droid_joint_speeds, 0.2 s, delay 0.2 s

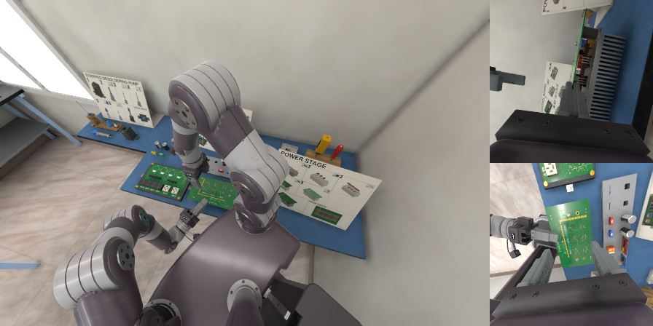R joints -3 3 29 121 0 27 157, 337 -175 231, -1 0 -100, 44 -90 0, 74. L joints -22 66 55 71 -64 -96 79, 303 -127 90, 8 -100 1, 0 -1 -100, 2. Torso joints 763. Base. Head -49 57. Camera -12 -53 845, 35 -41 -84, -75 -66 0

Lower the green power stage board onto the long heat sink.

[0.00, 0.00, 0.00, 0.00, 0.00, 0.00, 0.00, 0.22, 0.00, 0.07, -0.02, -0.06, 0.00, 0.00, 0.00, 1.00, 0.000, 0.000, 0.000, 0.00, 0.00, 0.00]
